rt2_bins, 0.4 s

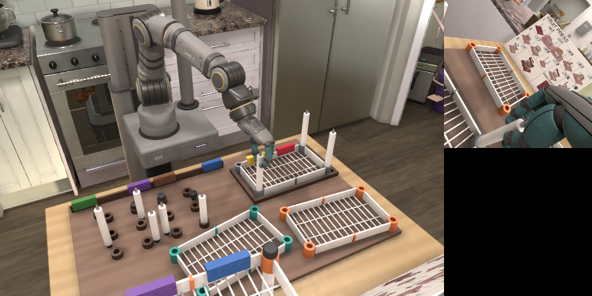R 575 122 131, 0 0 -100, 97 23 0, 8, tips 11 26 104, 20 45 105, 5 48 105. Base. Camera 1175 -249 663, -75 33 -57, 43 90 -3

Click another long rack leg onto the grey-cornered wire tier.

0 128 128 130 129 128 128 218 126 112 133 130 137 131 128 138 132 128 128 128
